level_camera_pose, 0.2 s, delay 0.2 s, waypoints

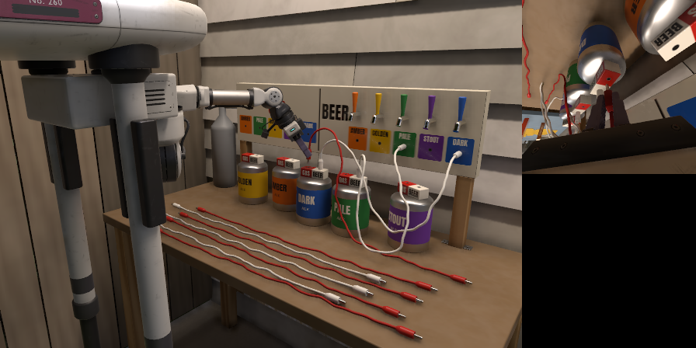R 153 296 1324, 55 84 3, -6 1 100, 13. Base. Camera 539, 0 27 96, 100 1 0
R538574581555584503494501600013 B500500500

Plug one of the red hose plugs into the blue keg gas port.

R537576582555584503494501600000
